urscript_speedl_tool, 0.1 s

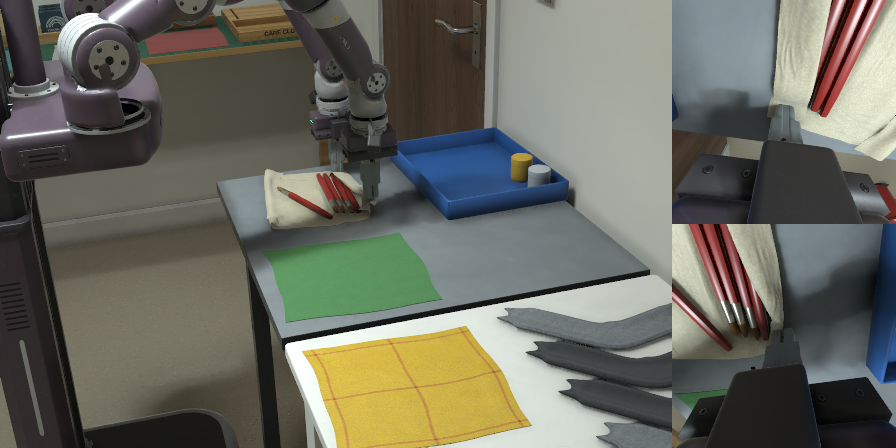R 32 722 1646, 0 100 3, 97 -1 26, 2. L -32 752 1838, 1 100 -1, -97 0 -26, 0. Base. Camera 766, -2 43 90, 100 5 0

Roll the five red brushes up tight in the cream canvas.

speedl(in_tool([0.000, 0.000, 0.000, 0.00, 0.00, 0.00]), a=5) # right
rq_move(253) # right
speedl(in_tool([0.000, -0.028, 0.000, 0.00, 0.00, 0.00]), a=5) # left
rq_move(255) # left
set_base([0.000, 0.000, 0.00])
